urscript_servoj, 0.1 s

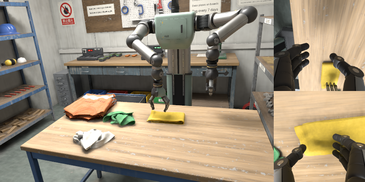R joints 79 4 -107 60 -68 0 57, 581 -23 876, 0 1 -100, -1 100 1, 65, tips 0 -42 145, 23 41 147, 0 41 147, -23 40 147. L joints 104 49 -126 108 -63 2 -33, 488 290 973, 0 -1 -100, 100 0 0, 50, tips 0 35 145, 23 -33 147, 0 -33 147, -23 -33 147. Torso joints 851. Base. Camera 1811 299 1449, -88 -34 -33, -33 94 -8
servoj([1.3801, 0.0739, -1.8742, 1.0449, -1.1926, -0.0033, 0.9903]) # right
rq_move(123) # right
set_thumb([0.000, -0.042, 0.145]) # right
set_index([0.023, 0.041, 0.147]) # right
set_middle([0.000, 0.041, 0.147]) # right
set_ring([-0.023, 0.040, 0.147]) # right
servoj([1.8202, 0.8526, -2.1909, 1.8876, -1.1063, 0.0282, -0.5772]) # left
rq_move(153) # left
set_thumb([0.000, 0.035, 0.145]) # left
set_index([0.023, -0.033, 0.147]) # left
set_middle([0.000, -0.033, 0.147]) # left
set_ring([-0.023, -0.033, 0.147]) # left
set_torso([0.851])
set_base([0.000, 0.000, 0.0000])

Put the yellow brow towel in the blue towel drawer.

servoj([1.3695, 0.0560, -1.8765, 1.0117, -1.1812, -0.0045, 0.9911]) # right
rq_move(121) # right
set_thumb([0.000, -0.043, 0.145]) # right
set_ring([-0.023, 0.041, 0.147]) # right
servoj([1.8204, 0.8521, -2.1906, 1.8883, -1.1065, 0.0282, -0.5762]) # left
rq_move(154) # left
set_index([0.023, -0.033, 0.146]) # left
set_base([0.000, 0.000, -0.0003])
